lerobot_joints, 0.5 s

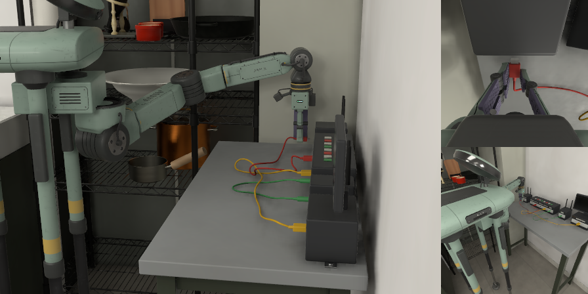R joints -56 104 84 57 -99 -101 8, 805 289 932, 2 1 -100, -18 -98 -1, 20. Torso joints 583. Base. Camera 538 -1602 1426, 1 96 -27, 100 -1 -1
{"j1.pos": -56.1, "j2.pos": 104.5, "j3.pos": 84.3, "j4.pos": 57.1, "j5.pos": -98.7, "j6.pos": -101.4, "j7.pos": 8.0, "grip.pos": 17, "t1.pos": 582.8, "forward.pos": 0.0, "left.pos": 0.0, "turn_left.pos": 0.0}

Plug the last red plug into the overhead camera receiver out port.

{"j1.pos": -55.1, "j2.pos": 104.3, "j3.pos": 84.4, "j4.pos": 56.1, "j5.pos": -98.2, "j6.pos": -101.2, "j7.pos": 8.4, "grip.pos": 0, "t1.pos": 582.9, "forward.pos": -0.1, "left.pos": 0.0, "turn_left.pos": 0.0}
